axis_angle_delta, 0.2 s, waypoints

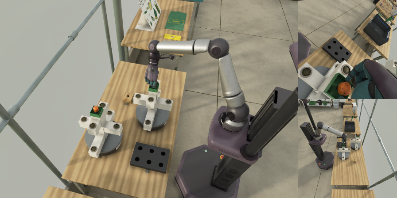R 563 -50 398, 7 -20 -98, -27 94 -21, 22, tips 15 21 124, 15 72 125, 6 43 74, -10 40 66, -21 39 59. Base. Camera 238 796 1359, 25 -58 -78, -91 -41 2

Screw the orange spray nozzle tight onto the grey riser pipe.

position: -0.2 -0.1 0.0; rotation: -0.01 0.00 1.00 39.5; gripper: 2.2; thumb: 0.0 0.0 0.0; index: 0.0 0.0 0.0; middle: 0.0 0.1 0.0; ring: 0.0 0.0 0.0; little: 0.0 0.0 0.0
base: 0.0 0.0 0.0
